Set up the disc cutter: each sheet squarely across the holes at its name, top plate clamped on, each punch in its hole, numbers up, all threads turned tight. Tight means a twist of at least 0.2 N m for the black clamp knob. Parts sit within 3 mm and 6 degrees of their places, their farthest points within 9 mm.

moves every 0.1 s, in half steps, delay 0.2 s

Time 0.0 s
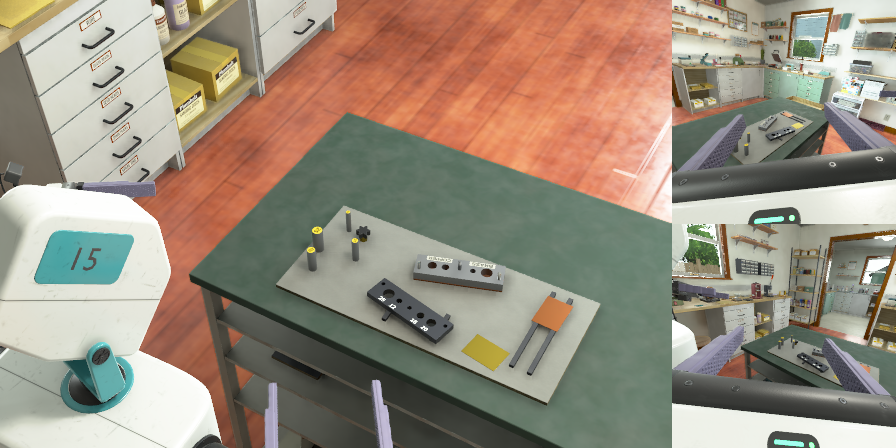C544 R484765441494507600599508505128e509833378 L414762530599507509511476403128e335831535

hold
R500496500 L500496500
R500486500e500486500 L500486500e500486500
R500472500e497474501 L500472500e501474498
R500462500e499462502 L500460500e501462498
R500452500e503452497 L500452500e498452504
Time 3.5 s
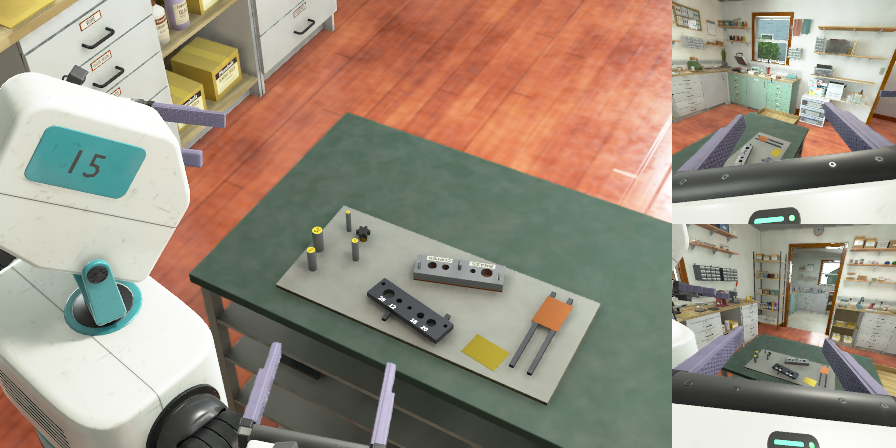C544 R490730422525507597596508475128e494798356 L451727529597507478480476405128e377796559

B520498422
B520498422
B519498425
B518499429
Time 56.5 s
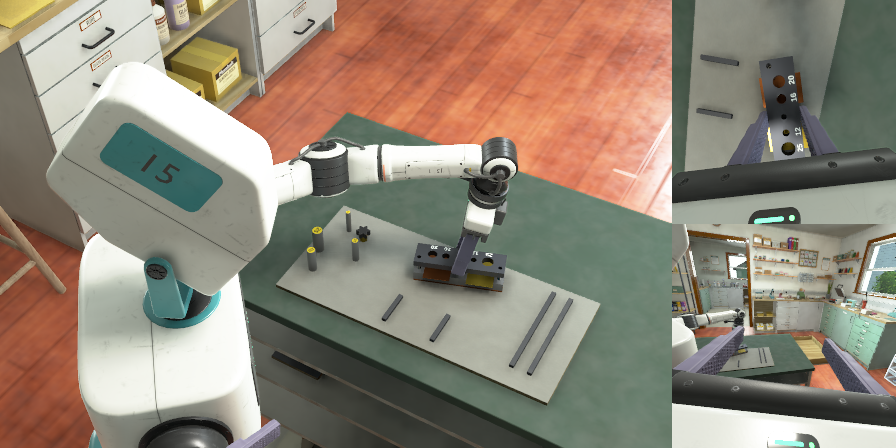C544 R485730388573507568567508427128e452798330 L545834561480598505524500597050e484769559

L501506498
L498506499
L498506499
L500506500
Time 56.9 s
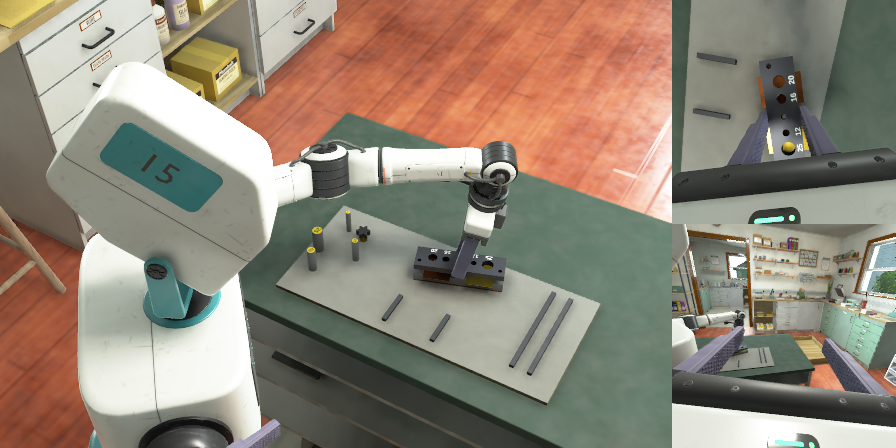C544 R485730388573507568567508427128e452798330 L545836561480598505524500597050e484770558

L500506500
L501502498
hold
L500500500
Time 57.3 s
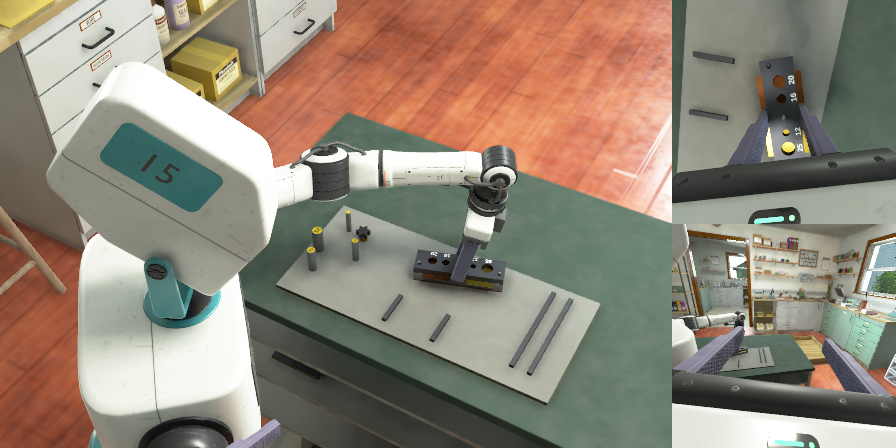C544 R485730388573507568567508427128e452798330 L545838561480598505524500597050e484771558

hold
hold
L500496500
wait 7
L500500500500500500512
hold
hold
hold
hold
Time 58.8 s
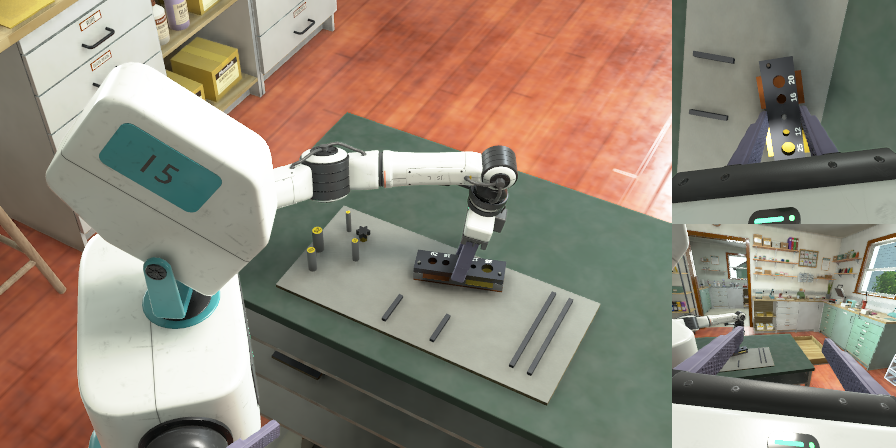C544 R485730388573507568567508427128e452798330 L545838561480598505524500597050e484771558

hold
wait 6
L500492500
L497480503500502500500
L482462512497510497500
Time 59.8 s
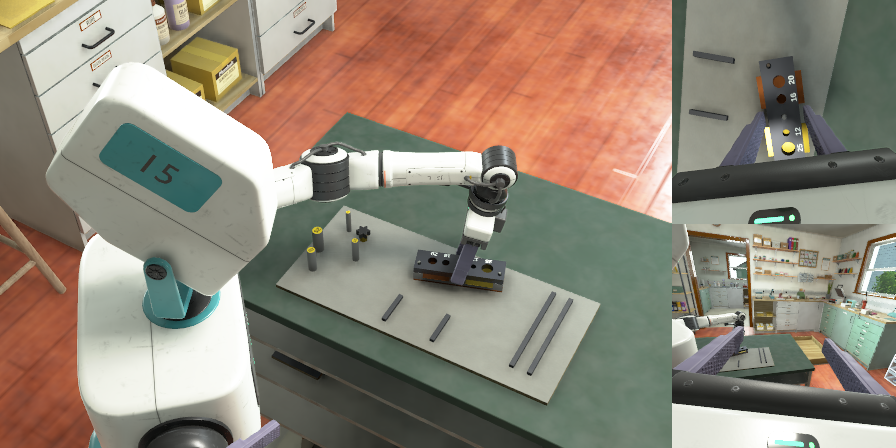C544 R485730388573507568567508427128e452798330 L545837561479598505524500597062e484771558

L466452522495518496481
L449462530494526495500
L442478536492532494500
L436490539492534494500
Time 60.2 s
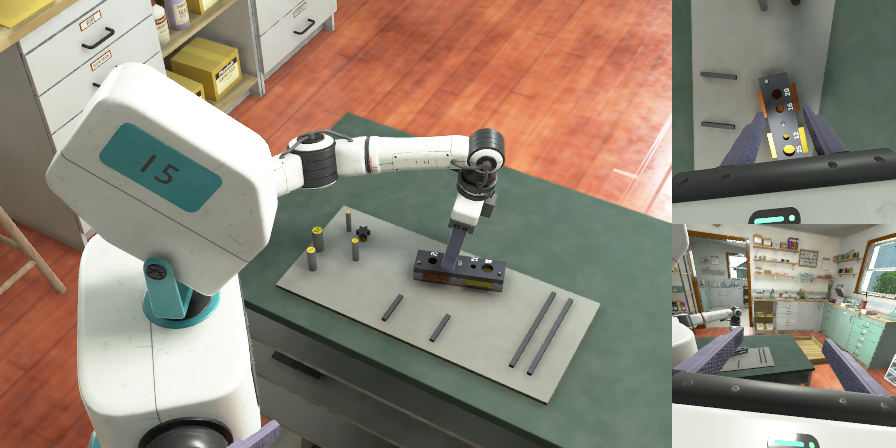C544 R485730388573507568567508427128e452798330 L540829564483598505533501594062e479769564

L436494539492534494500
L436500539494534495500
L438504540494534495500
L439504538494534493500
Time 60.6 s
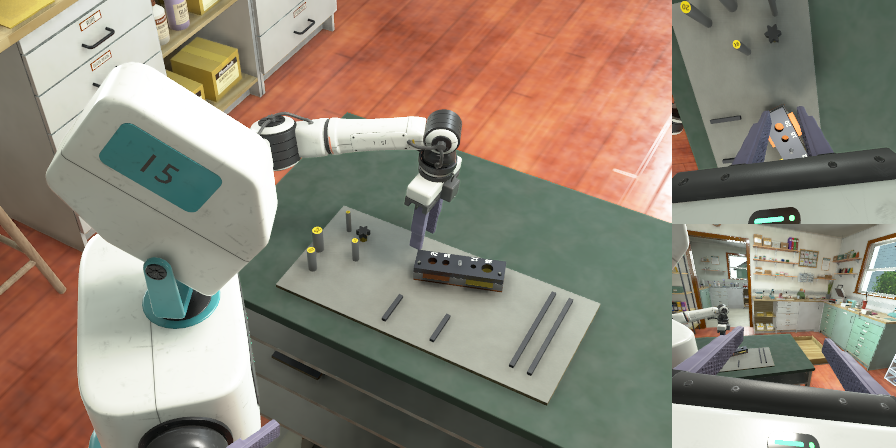C544 R485730388573507568567508427128e452798330 L525827574489599503560504580043e457769580

L438502540494536493500
L436504539496536494500
L439504538496534494500
L444508536496530494500
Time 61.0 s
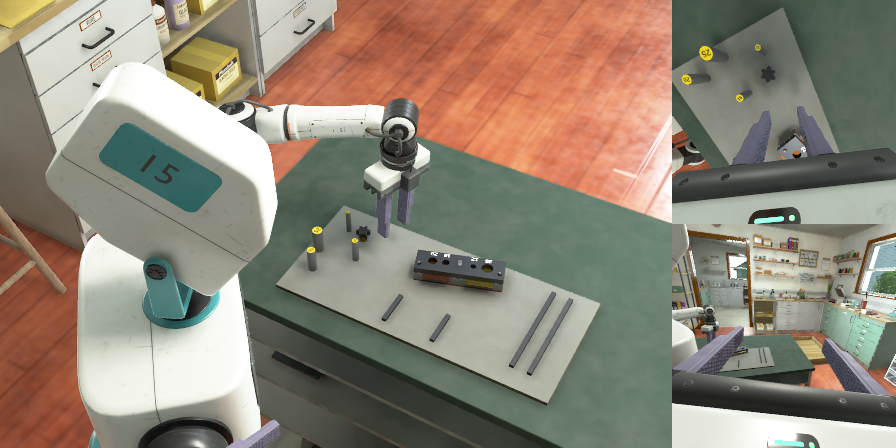C544 R485730388573507568567508427128e452798330 L511828583496600501579503561043e439765587

L451514531498526495500
L467518520499518497500
L482520512499510497500
hold
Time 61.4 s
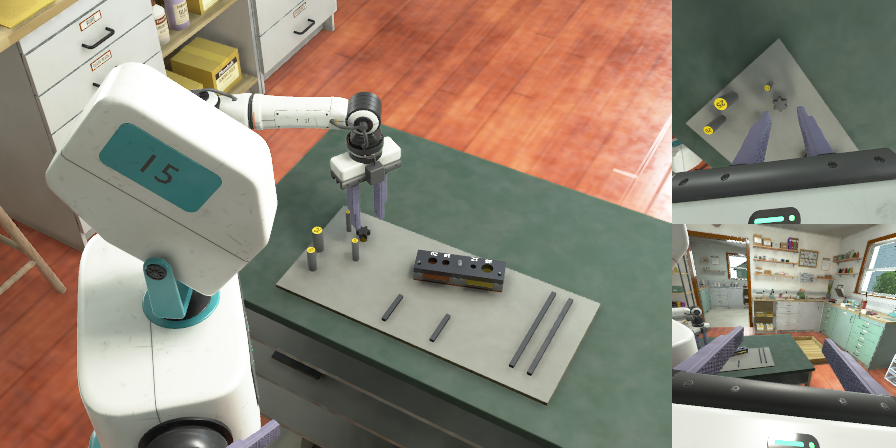C544 R485730388573507568567508427128e452798330 L500831589500600500590500544043e425761589

hold
L500500500
hold
L500502500
L500508500
L501516498
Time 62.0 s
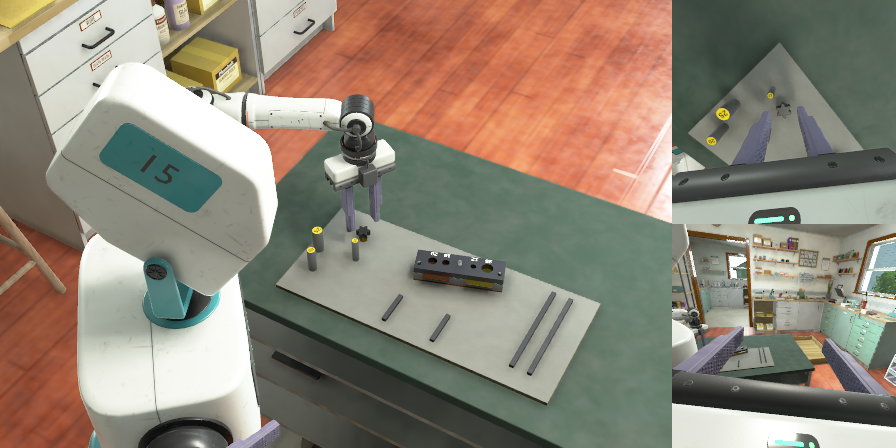C544 R485730388573507568567508427128e452798330 L499833590501600500590499543043e424760589

L501526498501500503500
L501534498
L501530498
L500520500
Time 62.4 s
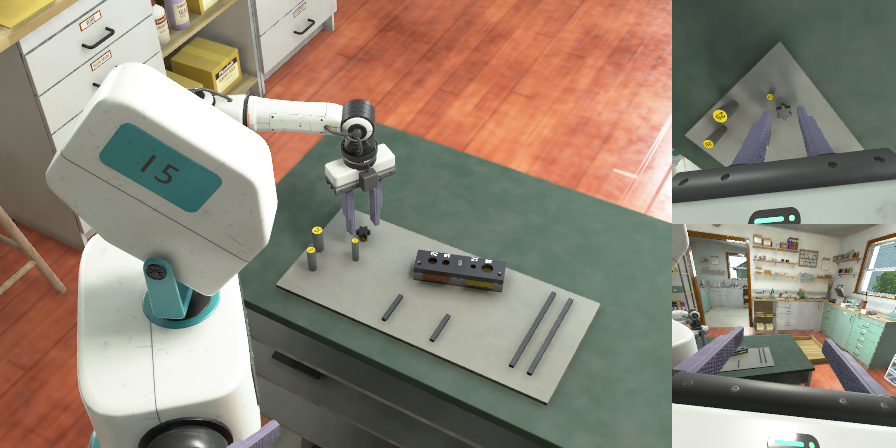C544 R485730388573507568567508427128e452798330 L499836589500600500590500543043e425761589

hold
L500502500
hold
hold
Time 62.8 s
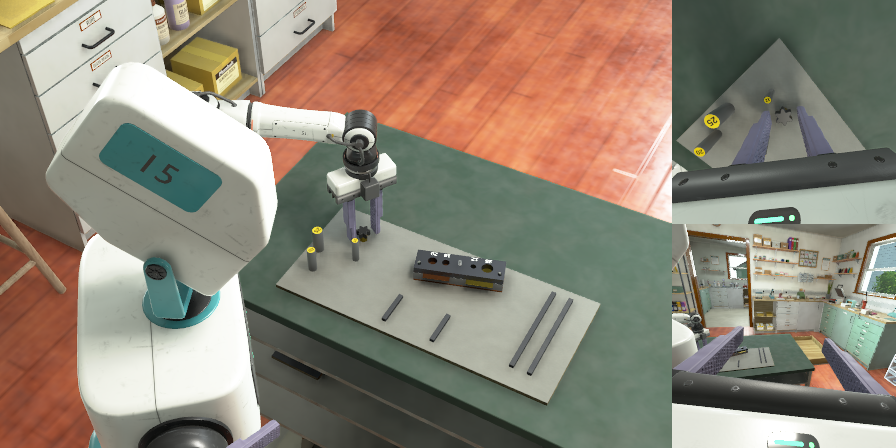C544 R485730388573507568567508427128e452798330 L500841589499600500590500543043e426762589

L499500502500500500473
hold
L500500500
hold
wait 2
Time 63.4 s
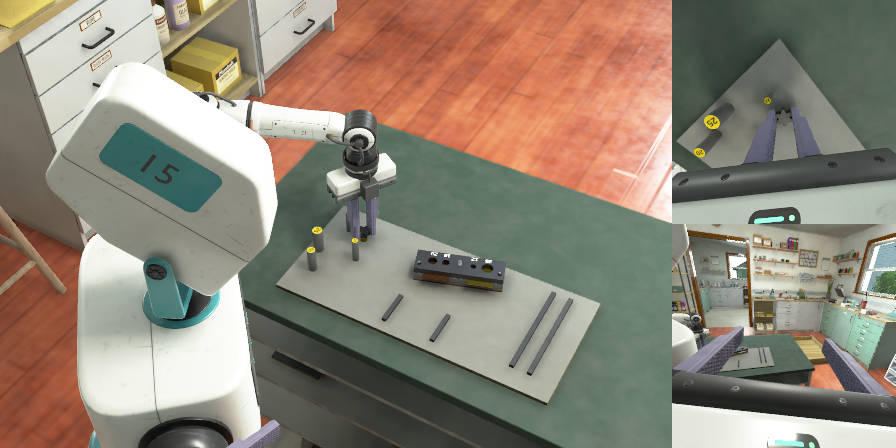C544 R485730388573507568567508427128e452798330 L500841589499600500590500543024e425762589

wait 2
L503488499
L509474495
L528462482
L552458466
L572464456500500500500
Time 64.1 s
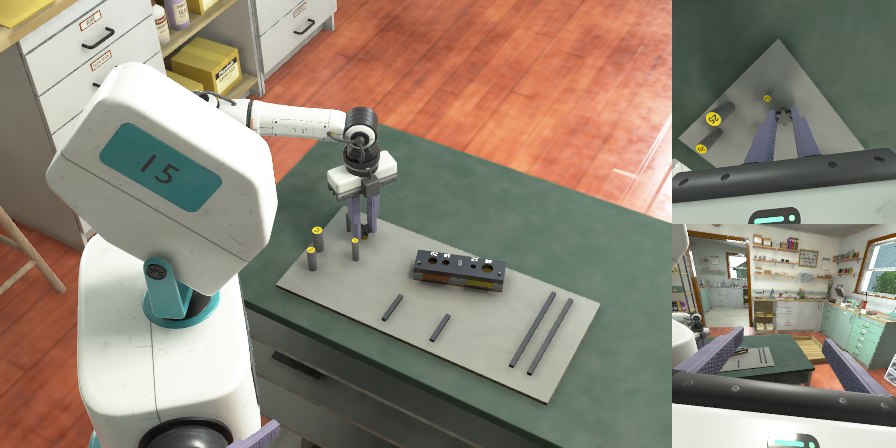C544 R485730388573507568567508427128e452798330 L501837588500600500590500543024e428763589

L585474448
L589478443
L591480444
L591482444
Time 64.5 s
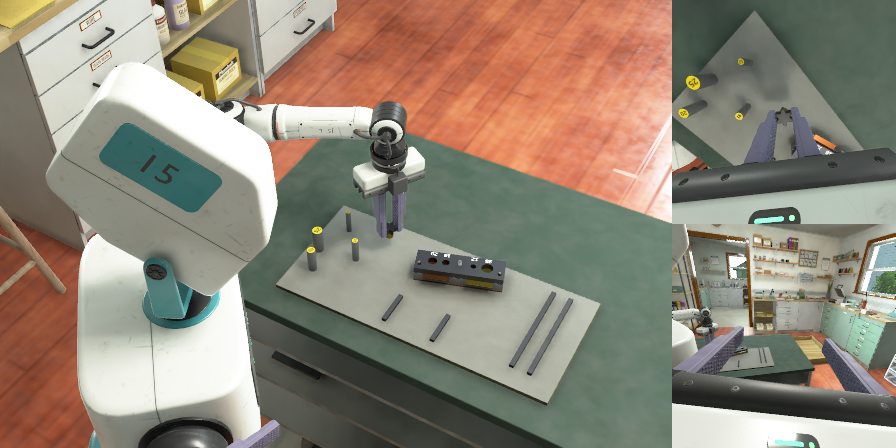C544 R485730388573507568567508427128e452798330 L518830578499600500590501543024e446768585

L588484445e587496458
L579490450
L570496457
L545508472
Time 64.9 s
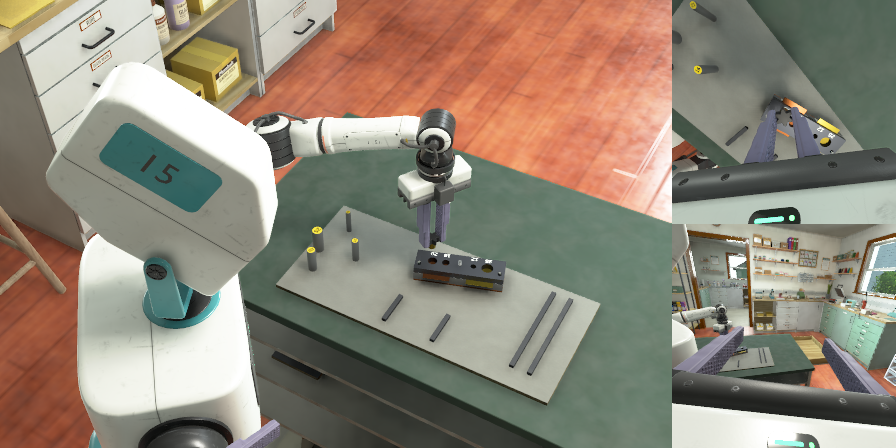C544 R485730388573507568567508427128e452798330 L537826566499600500590501543024e466769575

L521514487
L508512497
hold
hold
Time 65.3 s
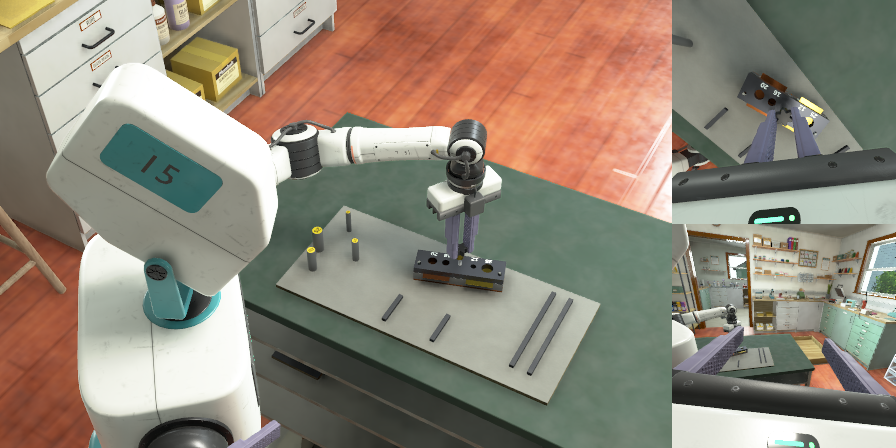C544 R485730388573507568567508427128e452798330 L545828561499600500590500543024e472769571

hold
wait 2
L498504499
L497508501
L499510502
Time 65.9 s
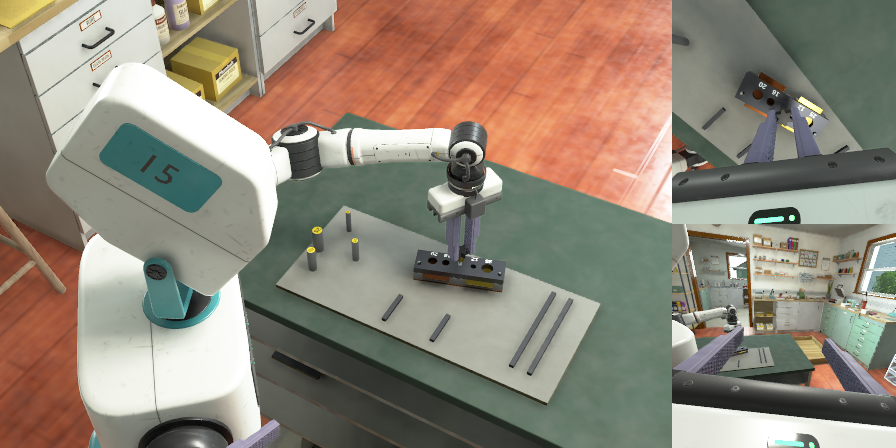C544 R485730388573507568567508427128e452798330 L546828561500600500590500543024e472769571

L500510500
L501510498
L500510500
L500508500
